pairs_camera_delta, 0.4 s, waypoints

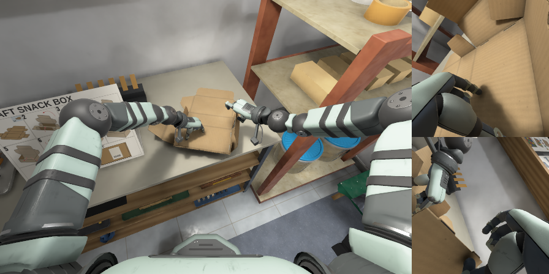R 107 -94 708, -25 6 97, -73 -67 -15, 29, tips 13 11 91, 13 67 91, 5 36 63, -9 34 56. L -47 -13 809, 2 55 83, -87 42 -26, 52, tips 12 6 104, 13 -79 106, 6 -38 54, -9 -36 48. Base. Head 0 55. Camera 670, 0 -57 -82

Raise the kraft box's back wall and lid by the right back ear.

R: position x=+64 y=-1 z=+2 rotation rx=-7.2 ry=+6.8 rz=-9.1 grip=+1 thumb thumb_x=+0 thumb_y=+0 thumb_z=+0 index index_x=+0 index_y=+0 index_z=+0 middle middle_x=+0 middle_y=+0 middle_z=+0 ring ring_x=+0 ring_y=+0 ring_z=+0 | L: position x=+0 y=+8 z=+6 rotation rx=-0.4 ry=-0.2 rz=+0.1 grip=-2 thumb thumb_x=+1 thumb_y=-2 thumb_z=+1 index index_x=+0 index_y=-2 index_z=+0 middle middle_x=+0 middle_y=+1 middle_z=+2 ring ring_x=+0 ring_y=+0 ring_z=+3 | base forward=+0 left=+0 turn_left=+0.0
